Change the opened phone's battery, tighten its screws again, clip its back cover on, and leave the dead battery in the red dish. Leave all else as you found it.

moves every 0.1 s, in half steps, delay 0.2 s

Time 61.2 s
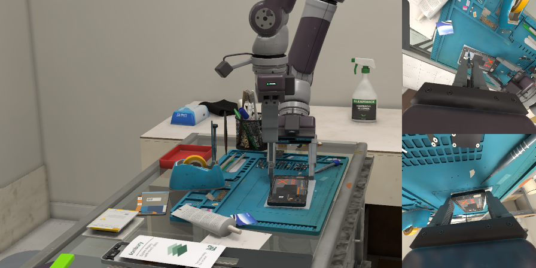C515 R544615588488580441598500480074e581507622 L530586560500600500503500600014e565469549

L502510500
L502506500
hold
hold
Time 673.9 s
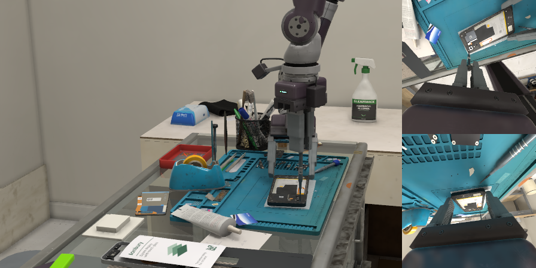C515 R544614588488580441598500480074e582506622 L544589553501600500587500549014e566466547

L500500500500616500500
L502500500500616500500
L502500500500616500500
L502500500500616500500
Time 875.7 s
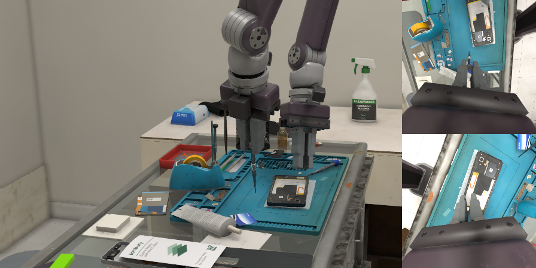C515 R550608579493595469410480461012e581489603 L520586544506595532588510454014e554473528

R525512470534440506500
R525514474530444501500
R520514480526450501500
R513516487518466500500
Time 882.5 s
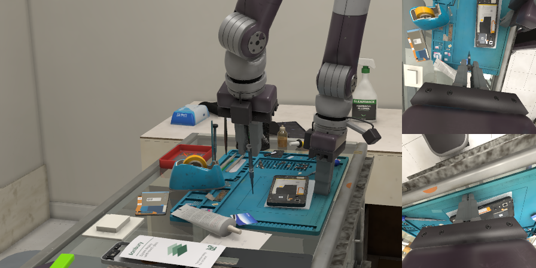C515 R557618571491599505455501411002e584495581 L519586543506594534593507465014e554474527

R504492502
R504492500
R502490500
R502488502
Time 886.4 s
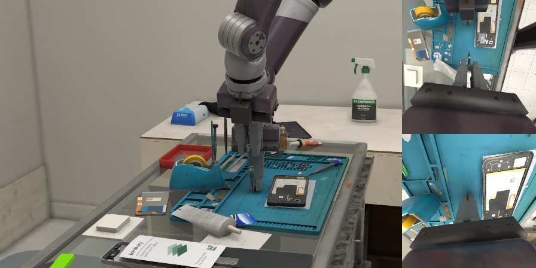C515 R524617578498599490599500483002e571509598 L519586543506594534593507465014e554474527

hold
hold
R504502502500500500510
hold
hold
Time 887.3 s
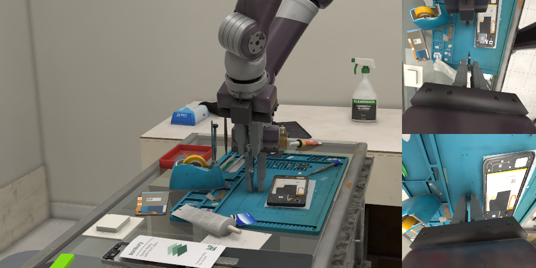C515 R524618578498599490599500483012e571510598 L519586543506594534593507465014e554474527

R504498500
R504496500
R504492500
R504488502
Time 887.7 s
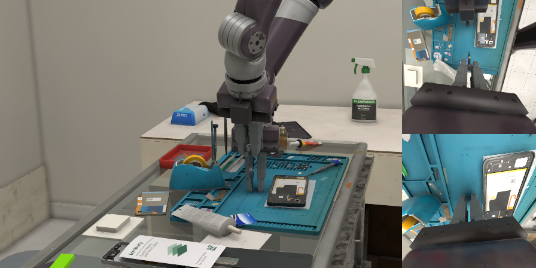C515 R524618578498599490599500483012e571509598 L519586543506594534593507465014e554474527

R502488502
R502490502
R504492500
R504494500
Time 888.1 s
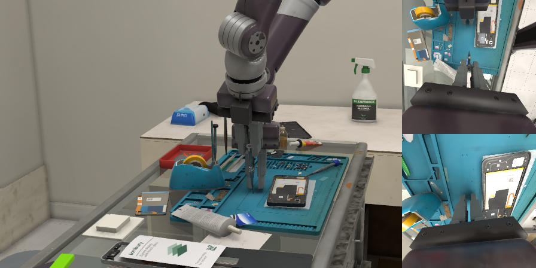C515 R524616578498599490599500483012e571508598 L519586543506594534593507465014e554474527

hold
hold
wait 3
R502496502500516498500
R500496504500538496500
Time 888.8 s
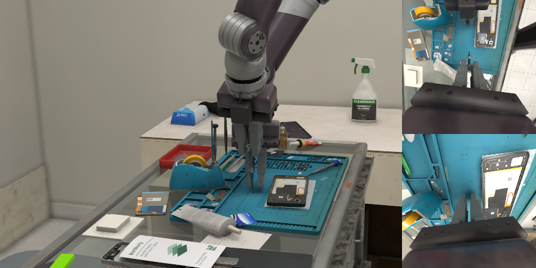C515 R524615578498599490599500483012e571507598 L519586543506594534593507465014e554474527

R499498506503564494500
R497498508503582492500
R497496508503592492500
R497496508505594492500
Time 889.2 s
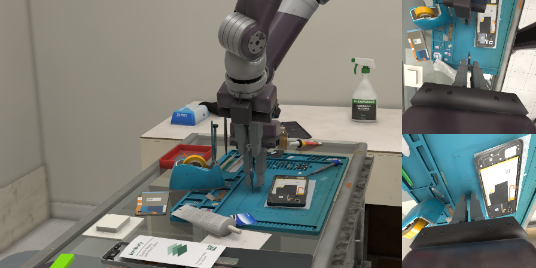C515 R524615579499600492587497451012e571508598 L519586543506594534593507465014e554474527

R497498508505596494500
R497496508505596494500
R497496508504596496500
R499496508506594497500
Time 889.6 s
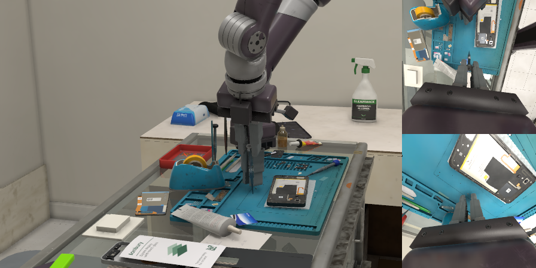C515 R523615580499600496536496407012e571509598 L519586543506594534593507465014e554474527

R503498508506596499500
R505498507506596499500
R507498507506596501500
R509500507508594501500
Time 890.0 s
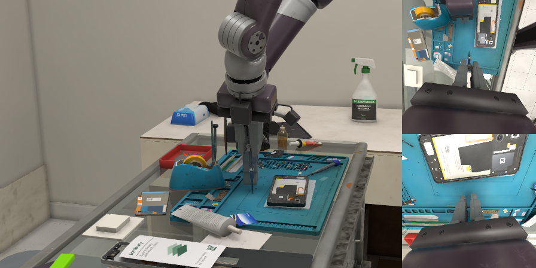C515 R522614581501600501460502408012e571511597 L519586543506594534593507465014e554474527

R512500505508596503500
R512500505508596503500
R510498505510594505500
R511498507510592505500
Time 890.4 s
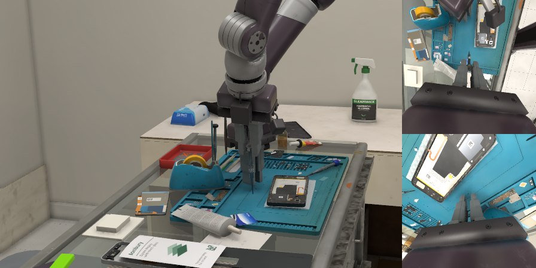C515 R524615582502600506415505448012e571511596 L519586543506594534593507465014e554474527

R512498505509588507500
R512498505509580507500
R510500503508560505500
R506500503504538504500
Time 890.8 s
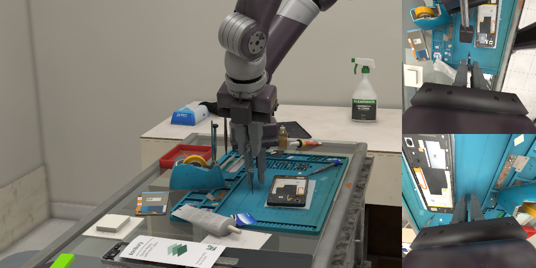C515 R525615583504599511401503510012e572512595 L519586543506594534593507465014e554474527

R504498502502518502500
hold
hold
hold
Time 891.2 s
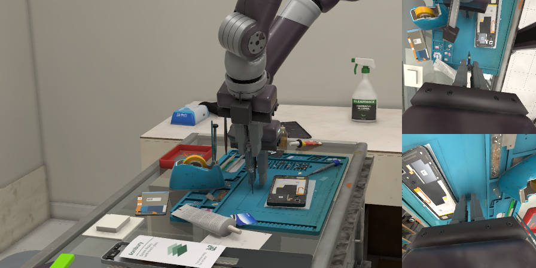C515 R526615583505599513406501534012e572512594 L519586543506594534593507465014e554474527

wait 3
R502506500
R502512500
R502512500
R502506502
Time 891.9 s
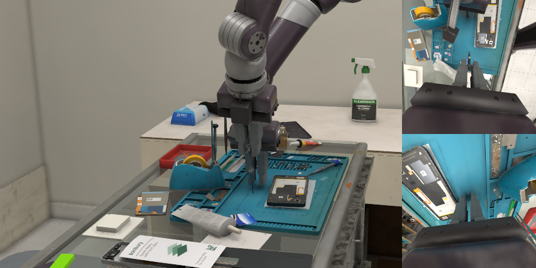C515 R526616583505599513406501534012e572514594 L519586543506594534593507465014e554474527

R502502502
hold
R504500500
hold
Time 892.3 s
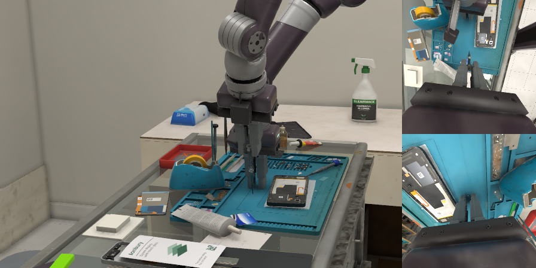C515 R526617583505599513406500534012e572515594 L519586543506594534593507465014e554474527

hold
hold
hold
hold
R504500500500502500494
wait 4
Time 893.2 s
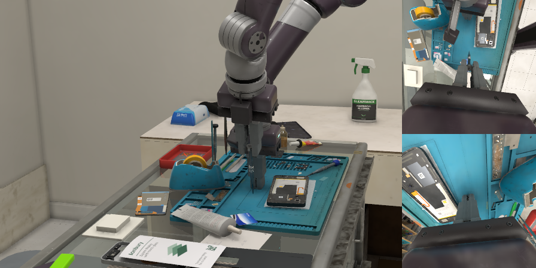C515 R526617583505599513406500535002e572515594 L520586543506594534593507465014e554474527

hold
hold
hold
hold
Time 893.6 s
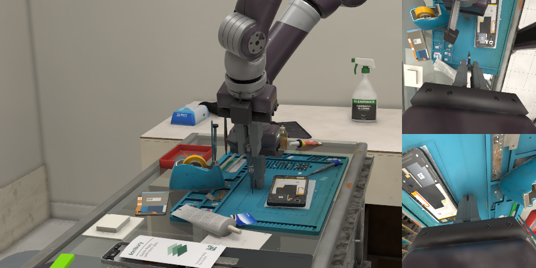C515 R526617583505599513406501535002e572515594 L519586543506594534593507465014e554474527

hold
R502498502
hold
R504496502
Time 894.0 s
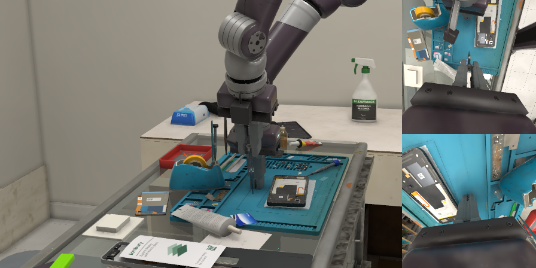C515 R526617583505599513406501535002e572515594 L519586543506594534593507465014e554474527

R504494502
R502490500
R502490500
R504490500
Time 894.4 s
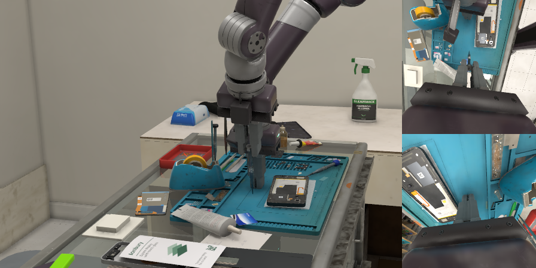C515 R526617583505599513406501535002e572514594 L519586543506594534593507465014e554474527

R504490502
R504490502
hold
hold
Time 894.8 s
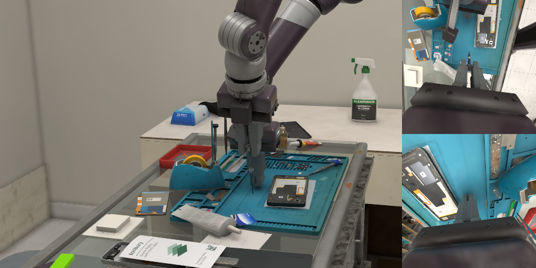C515 R526615583505599513406501535002e572513594 L519586543506594534593507465014e554474527

R502496500
hold
hold
hold
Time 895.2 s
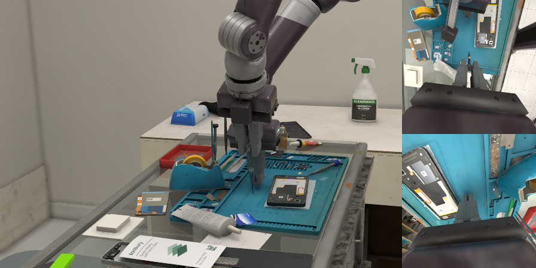C515 R526615583505599513406501535002e572512594 L519586543506594534593507465014e554474527

R504498502492496501500
R502496502485494505500
R502494500475490507500
R502494498469486507500
R502494500465486508500
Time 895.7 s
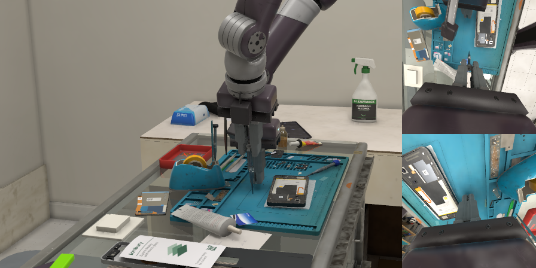C515 R526614583502600503405501531002e572508597 L519586543506594534593507465014e554474527

R502494500465488510500
R502494500465492510500
R502498500467494509500
R502500498467498507500
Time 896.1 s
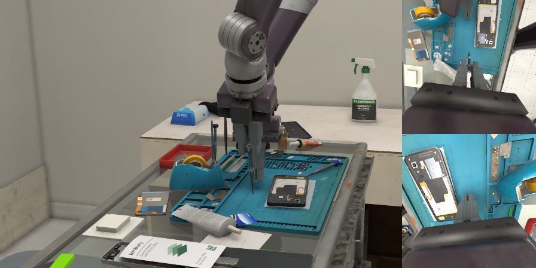C515 R526614583497598482403501523002e571503605 L519586543506594534593507465014e554474527

R502500498467500507500 L504498504
R502500498465500506500 L504494517498500500500
R502500498465500506500 L507486533496500502500
R502500498465500506500 L510478557494500501500
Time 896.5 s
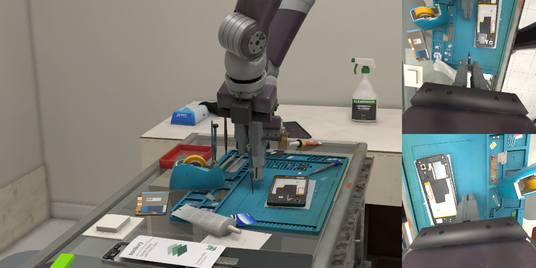C515 R525614582492591460402501521002e570505612 L519586543506594534593507465014e554474528

R504498498467500507500 L514472578494500501500
R504498498465500508500 L513472584494500501500
R504498500465500508500 L514478576494500503500
R504498498467500507500 L516488562494500503500
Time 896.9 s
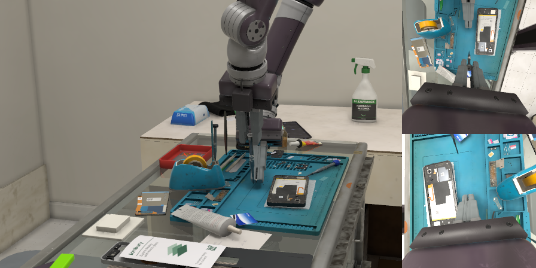C515 R525614581488579440402501521002e570511619 L521582556505595529593506464014e558469538

R502496498469500507500 L515496552496500504500
R502498498475500505500 L514502544496500504500
R502498500483500504500 L512506535495500506500
L509510525
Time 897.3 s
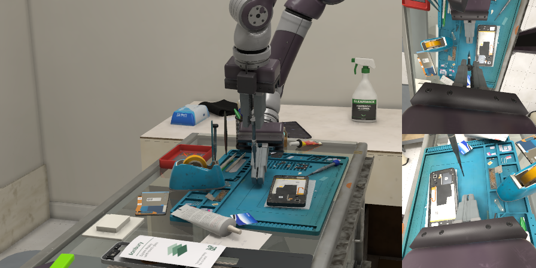C515 R525614581484563424402500521002e570518625 L524580568503597525593506464014e561467546

L506514515
R504498500498500500500
hold
hold
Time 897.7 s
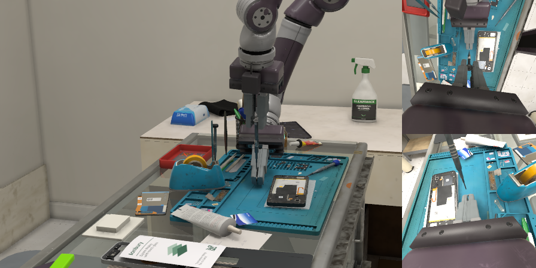C515 R525614581483559421402500521002e570520626 L525583573501597523593508464014e560468549

L502498500
hold
hold
hold
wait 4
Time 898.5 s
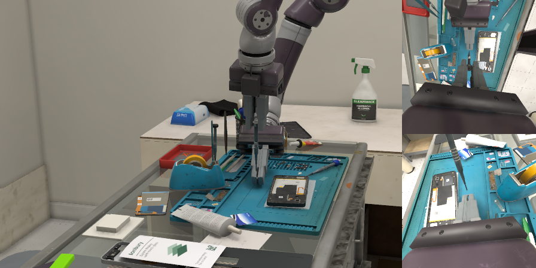C515 R525614581483558421402500521002e570520626 L525583573501597523593508464014e560468549

R502498498
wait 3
L504504500
L506508501
L506510501
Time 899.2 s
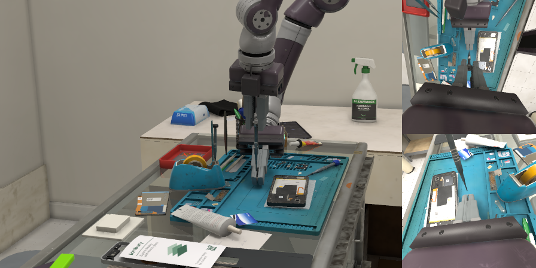C515 R525614581483558421402500521002e570520626 L525583573501597523593508464014e560468549

L504510502
L504508502
hold
L504502500
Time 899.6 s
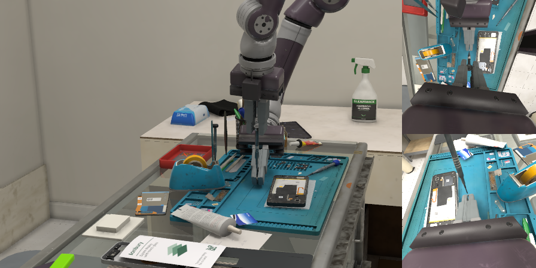C515 R525614581483558421402500521002e570520626 L525585573501597523593508464014e559470549

hold
L502500500
hold
hold
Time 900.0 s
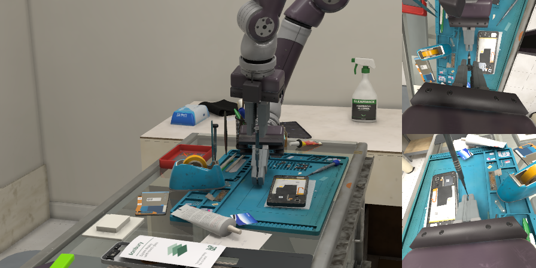C515 R525614581483558421402500521002e570520626 L525586573501597523593508464014e559470550

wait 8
L502500500
hold
hold
hold
hold
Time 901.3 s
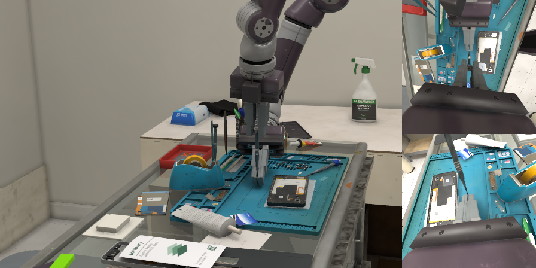C515 R525614581483558421402500521002e570520626 L525586573501597523593508464014e559471550

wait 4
R502498500500500500506
hold
R502498500500500500507
hold
hold
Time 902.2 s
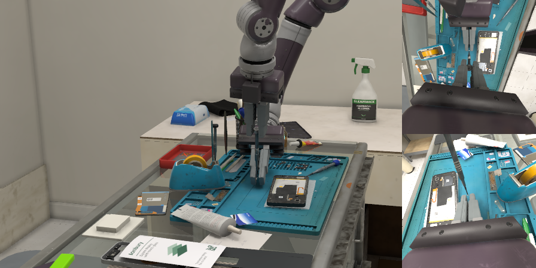C515 R525614581483558421402501521014e570520626 L525586573501597523593508464014e559470550

hold
hold
hold
hold
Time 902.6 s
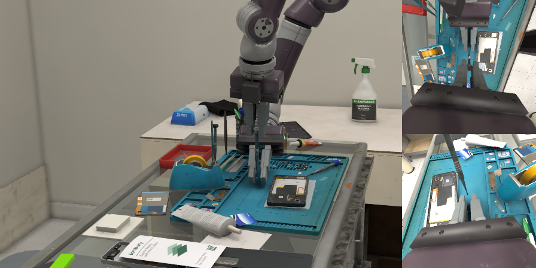C515 R525614581483559421402501521014e570520626 L525586573501597523593508464014e559470550

hold
hold
hold
L501488490
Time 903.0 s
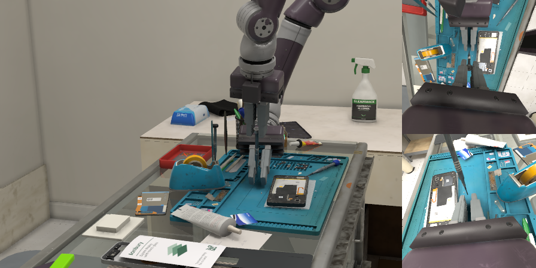C515 R525614581483559421402501521014e570520626 L525586573501597523593508464014e559470550

L499480476
L495480455502500498500
L491488435
L487496416506500497500
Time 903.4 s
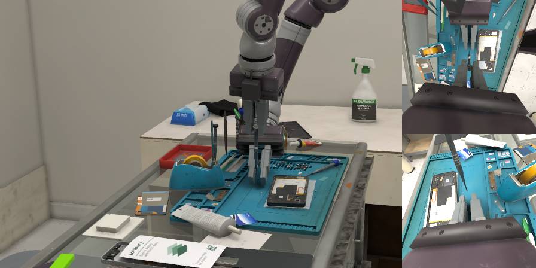C515 R525614581483558421402501521014e570520626 L525584570501597524593508464014e560469546

R502498498502500500493 L486502408506500497500
R504498500508500499500 L484502404506500497500
R504496500514500497500 L484502404506500497500
R504494500523500496500 L487502412506500497500
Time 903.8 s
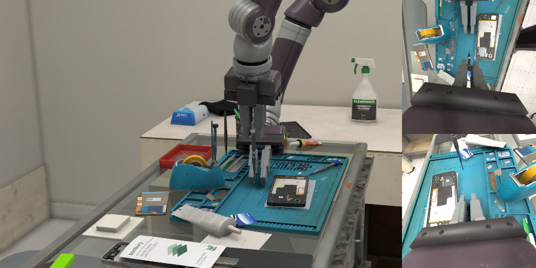C515 R525614581483559421402500521004e570519625 L521583553503596528593508464014e557470533

R504492500531500493500 L490502423504500496500
R506490501535500492500 L494500445502502498500
R506490501537500492500 L496500465502502498500
R506492503537500494500 L499500486
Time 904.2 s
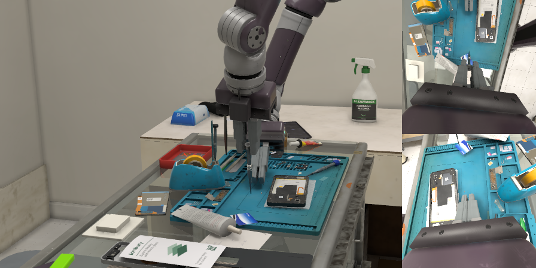C515 R526613581486573433402501521004e570510620 L518584535506594533593507465014e555474522

R506492501537500494500
R505494490537500492500
R502496478537500492500 L502496500
R502500464537500492500
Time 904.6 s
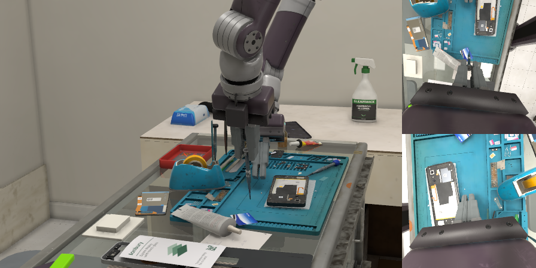C515 R526612581491588454402501521004e571503611 L517584532507594534593506464014e554475521

R500502458537500494500
R500504458535500496500
R500504466531500495500 L504498502
R501506476523500496500
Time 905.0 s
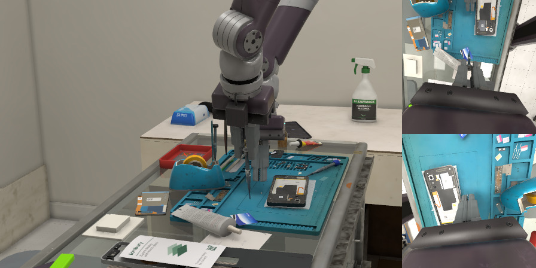C515 R526612573496598479402501521004e572504598 L517584532507594534593507464014e554475521

R501512488514500499500
R505518494
R504518500502500500500
R504512500
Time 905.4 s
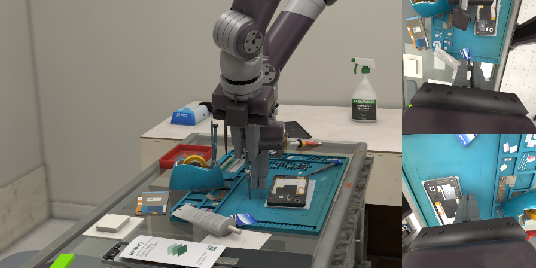C515 R526615568499600493402500521004e573510592 L517584532507594534593507464014e554474521

hold
hold
hold
hold
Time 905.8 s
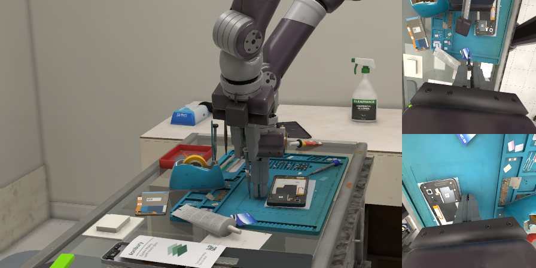C515 R526617568499600493402500521004e573512592 L517584532507594534593507464014e554475521

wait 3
R498498504
R491500505
R493500507
hold
R503496506
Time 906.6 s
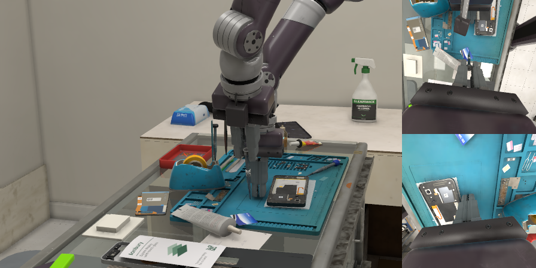C515 R525617569499600493402501521004e573513592 L517584532507594534593507464014e554475521

hold
R504496504
R504498504
R503498506
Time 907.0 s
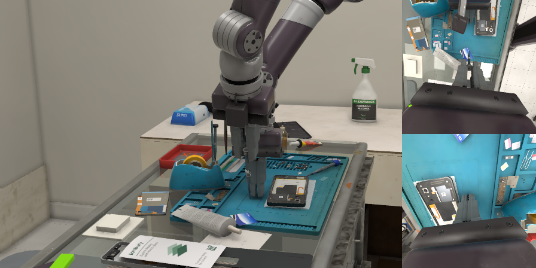C515 R524617570499600493402500521004e573512593 L517584532507594534593507464014e554475521

hold
R504496504
R504498504
R504498504
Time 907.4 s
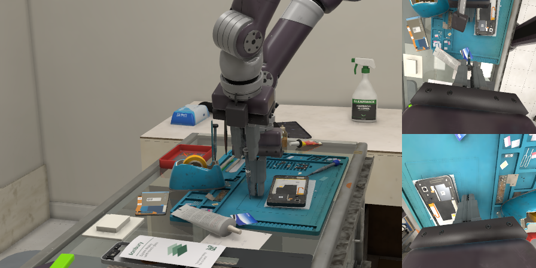C515 R524617570499600493402500521004e572512593 L517584532507594534593506464014e554475521

R504496502
R504494500
R504490500500500500508
R505486507502500500500
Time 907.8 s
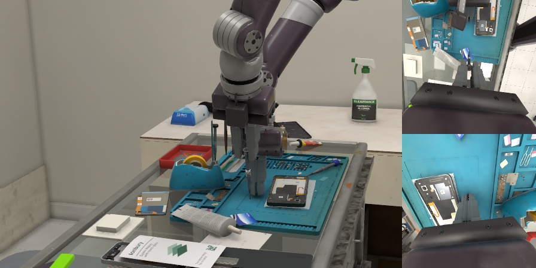C515 R524617571499600493402500521004e572511593 L517584532507594534593507464014e554475521

R507484513506500499500
R508488517514500497500
R512496517519500496500
R512500517521500496500
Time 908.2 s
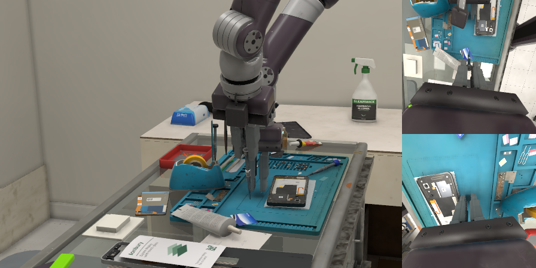C515 R525614572500600496402500521012e573509593 L517584532507594534593506464014e554475521

R510498517519500496500
R508498515514500497500
R509498511510500499500
hold
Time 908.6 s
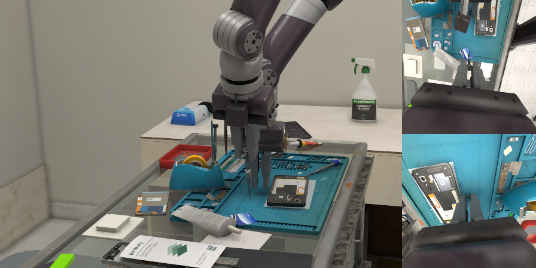C515 R527614576503599511402501521012e573511591 L517584532507594534593507464014e554475521

R504498502504500500500
hold
hold
hold
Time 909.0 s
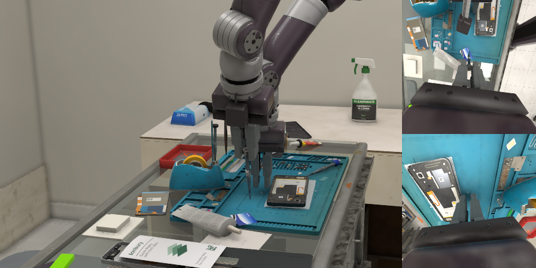C515 R527614576503599514402500521012e574512590 L517584532507594534593507464014e554475521

hold
R504498502
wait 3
R500502502494500501500
R500506502488500501500
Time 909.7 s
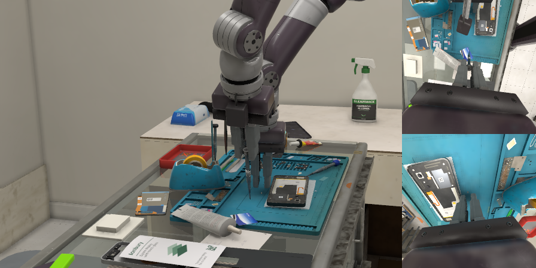C515 R528614576503599514402500521012e574512590 L517584532507594534593507464014e554475521

R500510502490500501500
R500510500494500501500
R502508500496500502500
hold
